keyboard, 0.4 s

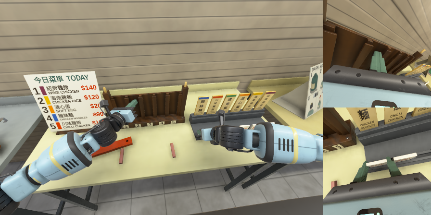R 217 515 360, -7 77 64, 99 0 11, 51. L -132 399 448, 36 10 93, 89 -34 -31, 0. Base. Head -7 44. Camera 1363, 0 69 72, 100 0 0

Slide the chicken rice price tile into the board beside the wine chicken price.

R> r15 x11
